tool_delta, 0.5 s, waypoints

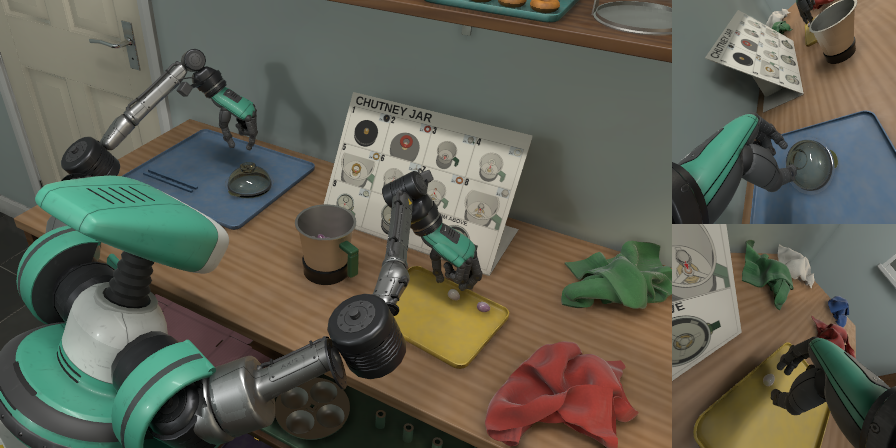R 224 821 956, 0 100 0, 94 0 -33, 30, tips 15 24 124, 23 69 126, 7 69 125, -10 40 66, -21 39 60. L -236 748 1376, -2 100 -1, -98 -1 22, 16, tips 15 -25 124, 15 -68 125, 6 -44 74, -10 -40 66, -21 -39 60. Base. Camera 878, 0 58 81, 100 0 0

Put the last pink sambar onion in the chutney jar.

R505507520500500500501t500500500m500499500l500500499 L500500499500500500499t500500500i500500500m500500500r500500500l500500500 B500500500
